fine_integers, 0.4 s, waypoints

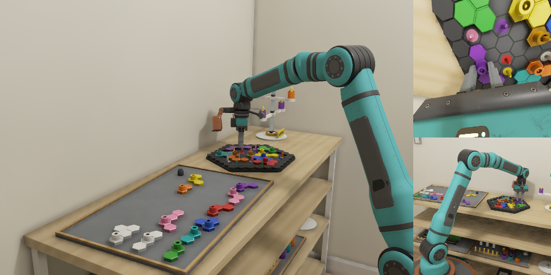R 603 -601 31, 0 0 -100, -15 99 0, 26. Camera 433 1058 511, 18 -95 -26, -98 -19 0
60322,-60119,3051,2314,-31323,-48,2572

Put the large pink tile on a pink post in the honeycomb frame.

60395,-59828,5241,2312,-31333,-70,2572
